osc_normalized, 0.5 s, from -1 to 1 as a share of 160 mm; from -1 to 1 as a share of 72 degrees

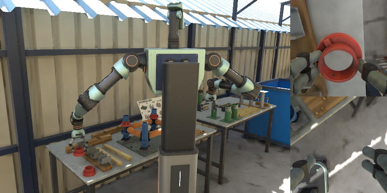R 419 -387 320, 30 0 -96, 0 -100 0, 73, tips 0 -46 145, 12 45 147, -12 45 147. L 292 585 107, 0 1 -100, -38 93 1, 49, tips 0 34 145, 12 -32 146, -12 -32 146. Base. Camera -1304 357 827, 97 -14 -22, -14 -99 1

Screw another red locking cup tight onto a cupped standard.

[0.003, 0.000, -0.001, 0.000, 0.000, 0.000, -0.16, 0.000, 0.000, 0.000, 0.000, 0.000, 0.000, 0.000, 0.000, 0.000, 0.237, -0.223, 0.453, -0.001, -0.001, 0.561, 0.46, 0.000, 0.000, 0.000, 0.000, 0.000, 0.000, 0.000, 0.000, 0.000, 0.000, 0.000, 0.000]
